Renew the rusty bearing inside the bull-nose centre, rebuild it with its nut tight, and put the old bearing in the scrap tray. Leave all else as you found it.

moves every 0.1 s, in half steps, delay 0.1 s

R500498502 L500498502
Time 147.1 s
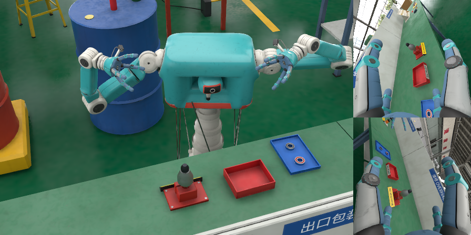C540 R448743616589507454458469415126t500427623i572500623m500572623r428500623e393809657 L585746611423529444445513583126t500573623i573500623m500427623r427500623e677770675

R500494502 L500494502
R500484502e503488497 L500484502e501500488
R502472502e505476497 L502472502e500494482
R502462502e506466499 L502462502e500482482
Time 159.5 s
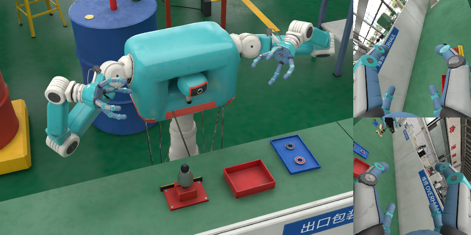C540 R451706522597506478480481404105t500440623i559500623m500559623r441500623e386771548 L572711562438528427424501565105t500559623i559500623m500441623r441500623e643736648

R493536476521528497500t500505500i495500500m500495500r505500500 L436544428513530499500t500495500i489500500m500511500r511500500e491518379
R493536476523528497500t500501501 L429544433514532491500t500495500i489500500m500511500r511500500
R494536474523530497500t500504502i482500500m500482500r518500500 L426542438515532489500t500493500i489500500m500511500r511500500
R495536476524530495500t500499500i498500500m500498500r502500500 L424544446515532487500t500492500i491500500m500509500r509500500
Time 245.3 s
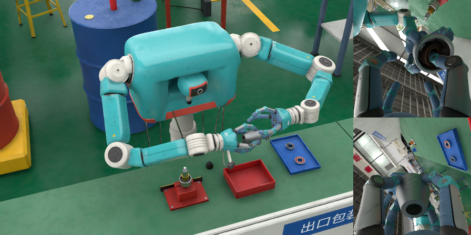C540 R559765539595514528470520593051t500470622i533500622m500535623r468500623e440778535 L562754543405503469509598481075t500544623i544500623m500456623r456500623e639753627

L485500501t500498500
L485498503
L485498501
L485496501t500501501
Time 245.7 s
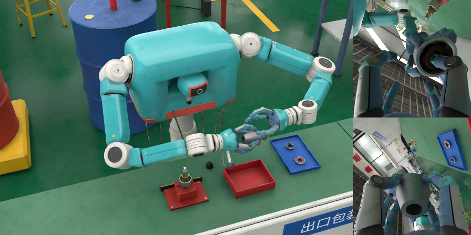C540 R559765539595514528470520593051t500470622i533500622m500535623r468500623e440778535 L559754543405503469509598481073t500542623i544500623m500456623r456500623e639754626

L488496506t500502500
L493496515t500502500
Rt500532483i455501470m500453470r545501470 L496496519
L496494519
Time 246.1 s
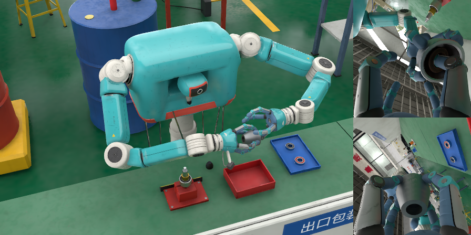C540 R559765539595514528470520593051t500470622i533500622m500535623r468500623e440778535 L557754544405503468509598481075t500544623i544500623m500456623r456500623e639754626

Ri455501470r545501470 L501494515
Ri455501470r545501470 L506496510
Ri455501470r545501470 L506500508
Ri455501470r545501470 L506500508t500498500
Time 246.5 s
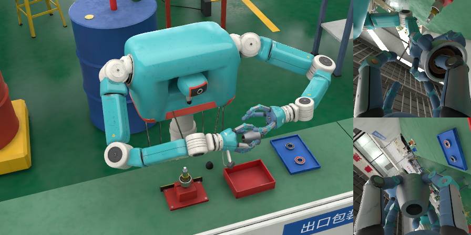C540 R559765539595514528470520593051t500470622i533500622m500535623r468500623e440778535 L557754546405503468510598481076t500546623i544500623m500456623r456500623e639753628

Ri455501470r545501470 L508498508
Ri455502470r545502470 L506498508t500497500
Ri455502470r545502470 L503498507
Ri455502470r545502470
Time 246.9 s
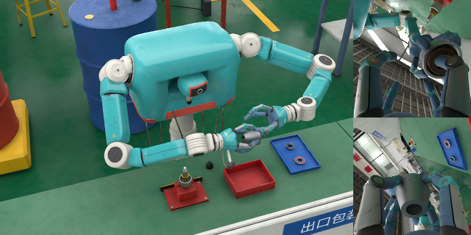C540 R559765539595514528470520593051t500470622i533500622m500535623r468500623e440778535 L559754547405503468510598481076t500545623i544500623m500456623r456500623e639753630

Ri455502470r545502470
Ri455502470r545502470 Lt500497500
Ri455502470r545502470 L500498502
Ri455502470r545502470 L501498496
R497496497i455502470r545502470 L504496491
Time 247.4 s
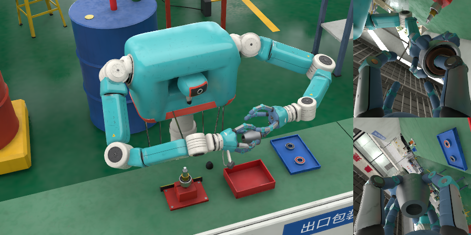C540 R559765539595514528470520593051t500470622i533500622m500535623r468500623e440778535 L560754547405503468510598481075t500544623i544500623m500456623r456500623e640753630

R492494498i455502470r545502470 L512496492
R484494498i455502470r545502470 L516498500
R469492493i455502470r545502470 L521502505
R455488490i455502470r545502470 L523504507
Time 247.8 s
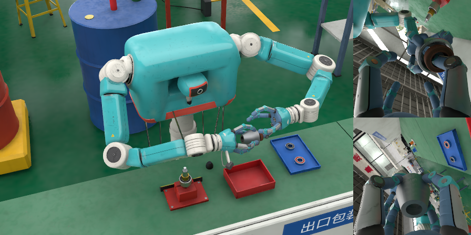C540 R558765538595514527470520593051t500470622i533500622m500535623r468500623e438778534 L562754545405503469509598481073t500543623i544500623m500456623r456500623e639753629

R452488487i455502470r545502470 L519504506t500500501
R461490491i455502470r545502470 L513506505t500501500
R477492495i455502470r545502470
Ri455502470r545502470
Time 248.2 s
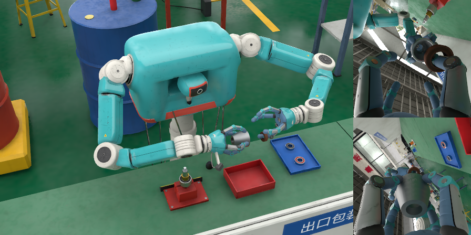C540 R548764535595514527470520593051t500470622i533500622m500535623r468500623e430778534 L566756546405503469509598481074t500543624i544500623m500456623r456500623e640753631

Ri455502470r545502470
Ri455502470r545502470
Ri455502470r545502470
Ri455502470r545502470 Lt500499500
